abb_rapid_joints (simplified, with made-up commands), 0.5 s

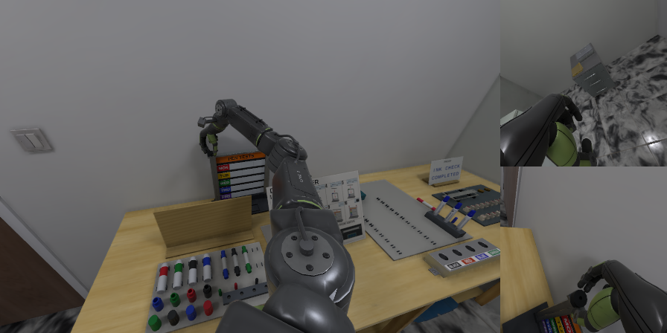R joints 82 75 -59 56 79 -71 -8, 498 -656 326, -1 -1 -100, 97 -25 -1, 34, tips 15 22 125, 24 72 126, 6 72 126, -10 40 66, -21 39 60. L joints 103 71 -87 77 62 -84 53, 521 566 351, -2 -3 -100, -66 -75 4, 19, tips 17 -23 106, 17 -71 108, 6 -44 74, -10 -40 66, -21 -39 60. Torso joints 468. Base. Head -66 31. Camera 59 -83 679, 34 -78 -52, -92 -40 0
T_ROB_R: MoveAbsJ [81.6,75.0,-59.3,56.1,79.4,-70.8,-7.8], v10, fine, tool0;
T_ROB_R: g_MoveTo 34.5;
T_ROB_R: Set_thumb [15.1,22.1,124.6];
T_ROB_R: Set_index [23.9,71.5,125.7];
T_ROB_R: Set_middle [6.5,71.6,125.8];
T_ROB_R: Set_ring [-9.7,40.0,65.9];
T_ROB_R: Set_little [-21.0,39.0,59.7];
T_ROB_L: MoveAbsJ [102.5,70.7,-87.2,76.5,62.5,-84.1,52.6], v10, fine, tool0;
T_ROB_L: g_MoveTo 19.4;
T_ROB_L: Set_thumb [16.8,-23.0,106.2];
T_ROB_L: Set_index [16.9,-71.1,107.6];
T_ROB_L: Set_middle [6.4,-43.7,73.9];
T_ROB_L: Set_ring [-9.8,-40.1,65.7];
T_ROB_L: Set_little [-21.4,-38.6,59.7];
Set_torso [467.5];
Set_base [0.0,0.0,0.0];
Set_head [-66.3,31.4];

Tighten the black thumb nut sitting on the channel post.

T_ROB_R: MoveAbsJ [83.4,71.0,-56.4,44.8,86.8,-75.5,-31.1], v100, fine, tool0;
T_ROB_R: g_MoveTo 34.4;
T_ROB_R: Set_thumb [15.1,22.2,124.6];
T_ROB_R: Set_index [23.9,72.0,125.7];
T_ROB_R: Set_middle [6.5,71.7,125.8];
T_ROB_R: Set_little [-20.8,38.9,59.8];
T_ROB_L: MoveAbsJ [102.6,70.8,-87.1,76.7,62.5,-84.2,52.6], v10, fine, tool0;
T_ROB_L: g_MoveTo 19.5;
T_ROB_L: Set_thumb [16.8,-23.1,106.1];
T_ROB_L: Set_middle [6.5,-43.7,73.2];
T_ROB_L: Set_ring [-9.9,-40.6,65.1];
T_ROB_L: Set_little [-21.2,-38.6,59.8];
Set_base [0.0,0.1,0.0];
Set_head [-66.2,31.4];
